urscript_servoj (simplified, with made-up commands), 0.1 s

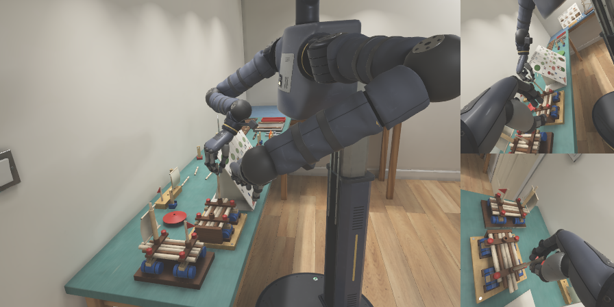R joints 56 30 -97 132 13 -88 80, 360 -17 212, 5 -3 -100, 92 38 4, 0, tips 15 39 124, 24 55 125, 6 53 125, -10 40 64, -21 40 58. L joints 74 94 -107 116 148 -55 -107, 297 283 267, 0 -39 -92, 1 92 -39, 20, tips 15 -29 125, 23 -64 125, 7 -65 125, -10 -40 66, -21 -39 60. Torso joints 828. Base. Camera 429 975 620, -11 -94 -33, -99 14 -7
right: servoj([0.9792, 0.5201, -1.6945, 2.3066, 0.2275, -1.5412, 1.3945])
right: rq_move(255)
right: set_thumb([0.015, 0.039, 0.124])
right: set_index([0.024, 0.055, 0.125])
right: set_middle([0.006, 0.053, 0.125])
right: set_ring([-0.010, 0.040, 0.064])
right: set_little([-0.021, 0.040, 0.058])
left: servoj([1.2899, 1.6384, -1.8645, 2.0299, 2.5748, -0.9600, -1.8703])
left: rq_move(201)
left: set_thumb([0.015, -0.029, 0.125])
left: set_index([0.023, -0.064, 0.125])
left: set_middle([0.007, -0.065, 0.125])
left: set_ring([-0.010, -0.040, 0.066])
left: set_little([-0.021, -0.039, 0.060])
set_torso([0.828])
set_base([0.000, 0.000, 0.0000])

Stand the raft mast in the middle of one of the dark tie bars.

right: servoj([0.9720, 0.5188, -1.6995, 2.3024, 0.2176, -1.5387, 1.3964])
right: set_thumb([0.016, 0.041, 0.124])
right: set_index([0.024, 0.054, 0.125])
right: set_ring([-0.010, 0.040, 0.065])
left: set_little([-0.021, -0.039, 0.059])
set_base([0.000, 0.000, 0.0002])
